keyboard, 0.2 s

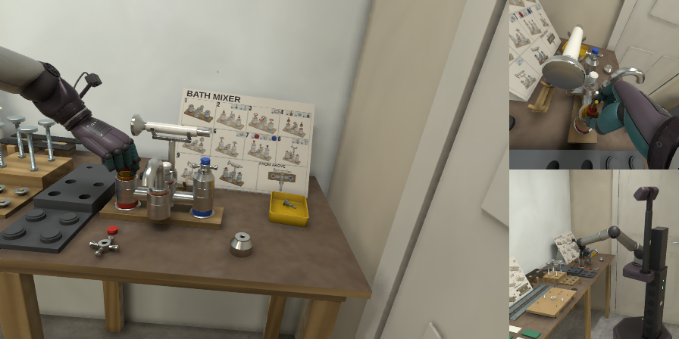R -262 293 657, 13 93 33, 96 -3 -29, 11, tips 16 28 124, 16 64 125, 7 43 65, -10 41 57, -21 40 52. Base. Camera 407, 4 36 93, 99 -12 0

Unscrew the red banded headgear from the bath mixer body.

> d1 q19 x11 middle 0 1 -2 ring -1 1 0
